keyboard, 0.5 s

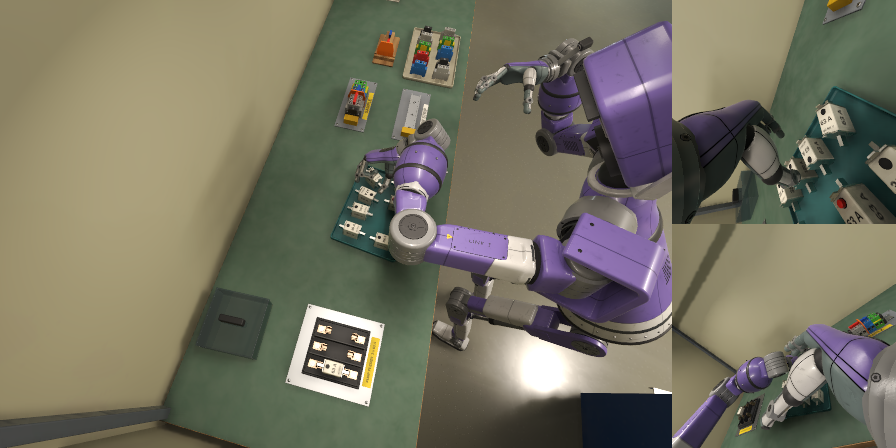R 424 619 634, -47 21 -86, -88 1 48, 96, tips 15 -12 123, 21 106 124, 4 106 125, -13 107 122. L 122 851 535, -27 84 -47, 87 0 -49, 38, tips 15 -11 124, 15 -84 125, 6 -44 74, -10 -40 66. Base. Camera 941, 3 90 43, 100 -3 0

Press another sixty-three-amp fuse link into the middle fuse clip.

L> d2 f36 w1
